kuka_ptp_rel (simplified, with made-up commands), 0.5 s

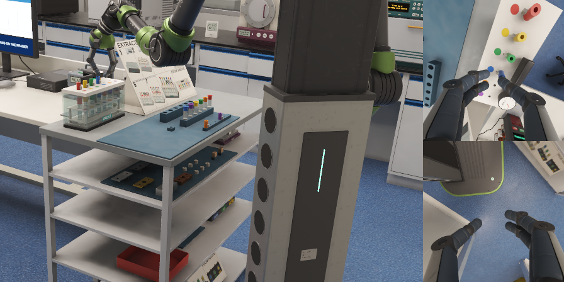R joints 1 -26 85 -1 -99 -1, 151 -223 713, 0 0 -100, 100 0 0, 39, tips 0 -29 145, 12 28 147, -12 28 147. L joints 16 28 82 -29 -82 -135, 636 433 1041, 0 0 -100, 43 90 0, 14, tips 0 16 146, 12 -15 147, -12 -15 147. Torso joints 758. Base. Camera -1176 649 1435, 89 -32 -33, -31 -95 7

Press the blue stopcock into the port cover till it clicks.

R: PTP_REL {A1 -0.18, A2 0.16, A3 -0.08, A4 0.09, A5 -0.16, A6 0.17}
R: GRIP(39.6)
L: PTP_REL {A1 0.00, A2 -0.09, A3 -1.81, A4 -0.15, A5 1.58, A6 0.90}
L: GRIP(13.3)
